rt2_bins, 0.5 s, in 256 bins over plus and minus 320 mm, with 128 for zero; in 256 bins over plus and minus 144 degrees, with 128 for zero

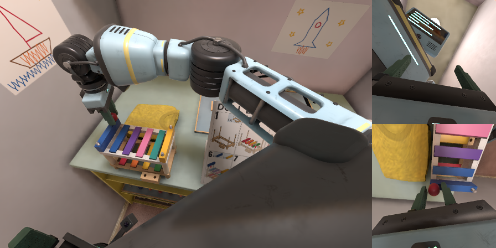R 582 4 179, 0 0 -100, -92 39 0, 36. L 225 92 306, 0 -20 98, 77 63 13, 110. Base. Head -30 50. Camera 162 -39 547, 56 -32 -76, -50 -87 0

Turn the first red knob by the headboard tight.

0 128 128 128 128 128 140 172 128 128 128 128 128 128 0 128 128 128 128 128
